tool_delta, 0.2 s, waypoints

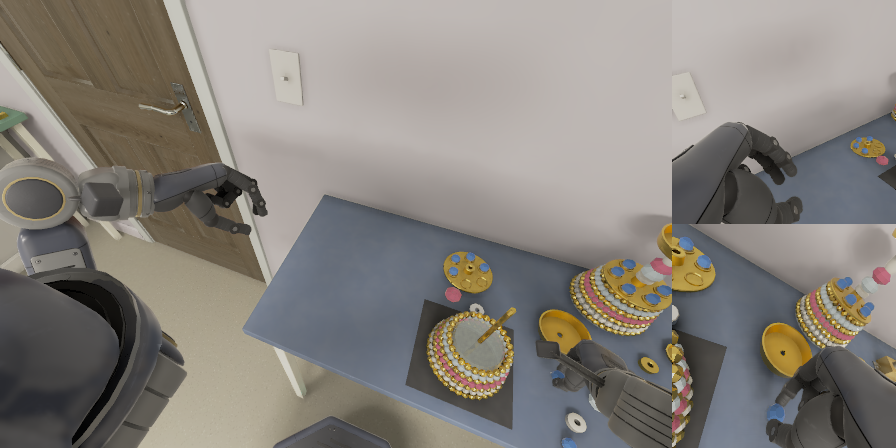R 409 587 139, 0 100 0, 66 0 75, 6, tips 15 31 124, 16 60 125, 7 44 69, -9 40 60, -21 40 55. L -133 346 306, 57 82 -4, -49 30 -82, 19, tips 15 -30 124, 24 -64 125, 6 -64 125, -10 -40 66, -21 -40 59. Base. Camera 629, 0 76 65, 100 0 0

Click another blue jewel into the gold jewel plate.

R499500483500500500494t502516495i502485495m500500499r499500498l500500499 L500500500500500500501i500500500r500500500l499500499 B500500500
